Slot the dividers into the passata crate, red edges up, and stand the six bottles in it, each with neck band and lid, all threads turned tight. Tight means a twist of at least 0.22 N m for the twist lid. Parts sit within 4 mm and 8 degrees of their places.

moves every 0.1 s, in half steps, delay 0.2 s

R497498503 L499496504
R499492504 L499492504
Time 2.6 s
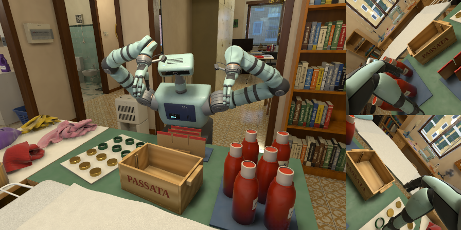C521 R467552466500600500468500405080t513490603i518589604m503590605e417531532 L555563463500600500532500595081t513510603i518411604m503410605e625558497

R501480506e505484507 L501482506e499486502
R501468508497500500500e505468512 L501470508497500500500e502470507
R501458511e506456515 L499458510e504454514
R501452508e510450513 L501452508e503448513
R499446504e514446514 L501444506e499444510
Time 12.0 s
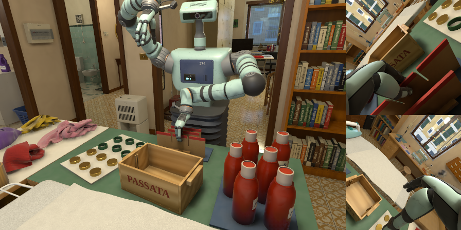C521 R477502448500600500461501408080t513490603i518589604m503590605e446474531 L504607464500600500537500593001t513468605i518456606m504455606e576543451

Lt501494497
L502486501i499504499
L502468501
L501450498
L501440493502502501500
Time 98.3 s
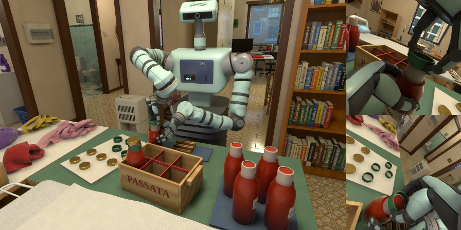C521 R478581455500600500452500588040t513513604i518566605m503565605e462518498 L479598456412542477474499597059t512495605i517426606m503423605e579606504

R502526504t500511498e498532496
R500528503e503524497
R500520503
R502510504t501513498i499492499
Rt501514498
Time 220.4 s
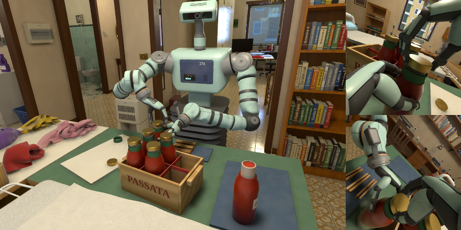C521 R482582455501600501589499454037t505515603i518563605m504566605e430564524 L482598454410542491489499599059t513495604i518425606m503423606e591598485

Rt498500500i500501500m500501500 Lt504466493i500523497m501514498
Rt499499500m500501500 Lt504463492i500525497m501515498
R500494500t500499499i499502500m500502500 Lt504462492i500526497
R500494500t501499499i499502500m500502500
R500492500t502495500i499505500m500506500
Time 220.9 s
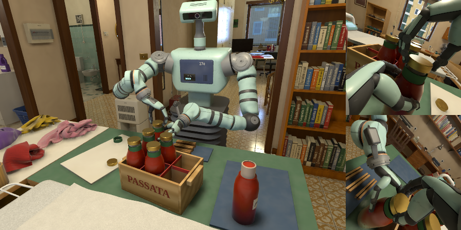C521 R482582455501600501589499454041t505512604i519564605m504568605e430564524 L482598454410542490489500599058t513495604i518425606m503423606e591598485

R502474501t505490500i499510500m500508500
R502456504t506493501m499505500
R494454510500490500500t505497501i499503500m499501500 Lt505461491m500515498
R482462519500478500500t503501501m499498500
R464484530500460500500i500498500
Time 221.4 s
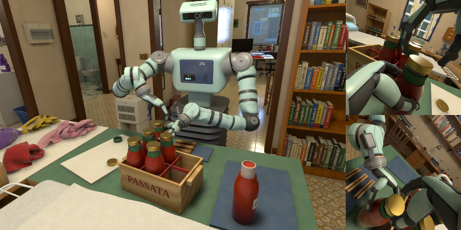C521 R481577454500600500588499453057t509505604i518574605m504575605e429561523 L482598454410542489488500599058t512495604i518426606m503423606e591598486

R449510543499442502500
R439526551499430502500
R437536554500426500500i500499500 L502492504
R435540556502424501500 L503478503
R435540556502424501500 L502458501
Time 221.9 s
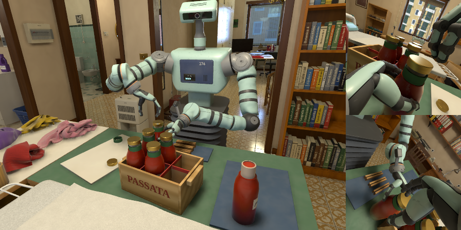C521 R470576463500600499600500495055t512506605i518573605m503573605e422554527 L482598454410542489488500599058t512495604i518426606m502423606e591598486

R435540556500424500500 L504434501e484490484
R434540557499424502500 L506416499e480484478
R434540557500424503500 L509398495t508461491i499526496e473480473
R434540557500422503500 L515386489e469474469
R435540556500422503500 L525386476e475468464
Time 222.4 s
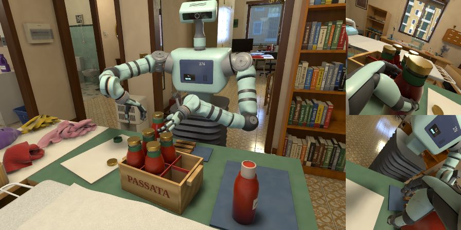C521 R452588478501600499578500562055t512506605i518573605m503573605e417543532 L483586454410542489488500599058t511495604i518426606m502423606e588597483

R435540556502424501500 L537388465e488462459
R434540557502424501500 L549402450e506460455
R435542556500424503500 L560416438499498502500e524458455
R443546549499432502500 L562426432e536456457
R455548541499444502500 L557436428t504462491i500525497e538456461
